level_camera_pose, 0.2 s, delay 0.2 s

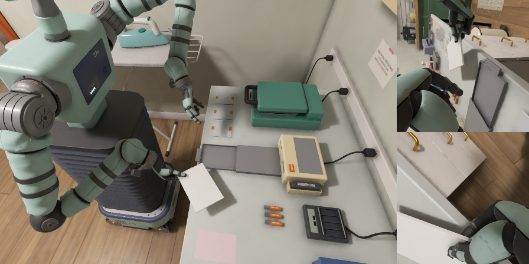R -98 665 364, 98 1 -20, -1 100 0, 0, tips 13 34 104, 14 44 105, 5 37 55. L -35 598 596, 60 79 -10, 16 0 99, 51, tips 13 4 104, 13 -83 105, 5 -37 63. Camera 719, -5 76 64, 100 7 0
R475666341598501480499600500000t500500500i500500500m500500500 L491650399560579490516500599051t500500500i500500500m500500500

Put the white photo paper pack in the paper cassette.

R477666348600503509497600501000t505533480i508468479m500500498 L491650399560580491516500599051t500501500
